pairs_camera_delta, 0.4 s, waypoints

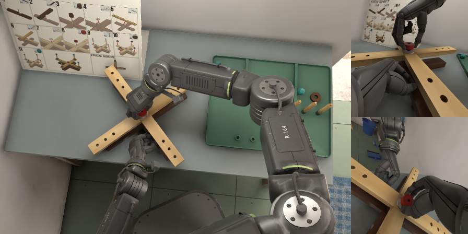R -104 -17 1068, -1 27 96, -83 54 -16, 23, tips 12 21 104, 20 56 106, 5 58 105, -8 33 50, -18 33 45. L -70 73 1113, 57 -22 79, 58 79 -20, 0, tips 15 -33 104, 14 -44 104, 6 -37 61, -8 -34 55, -18 -33 49. Base. Camera 1130, 0 -25 -97

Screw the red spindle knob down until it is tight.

R: position x=+0 y=+1 z=+1 rotation rx=+0.3 ry=+12.5 rz=+48.3 grip=-15 thumb thumb_x=+1 thumb_y=+11 thumb_z=-3 index index_x=-2 index_y=-7 index_z=-2 middle middle_x=+0 middle_y=-5 middle_z=-2 ring ring_x=+0 ring_y=+1 ring_z=-2 little little_x=+0 little_y=+0 little_z=-2 | L: position x=+0 y=+2 z=+4 rotation rx=-0.4 ry=-0.2 rz=+0.1 thumb thumb_x=-3 thumb_y=+1 thumb_z=+0 index index_x=-1 index_y=-2 index_z=+1 middle middle_x=+0 middle_y=+0 middle_z=+0 ring ring_x=+0 ring_y=+0 ring_z=+0 little little_x=+0 little_y=+0 little_z=+0 | base forward=+0 left=+0 turn_left=+0.0
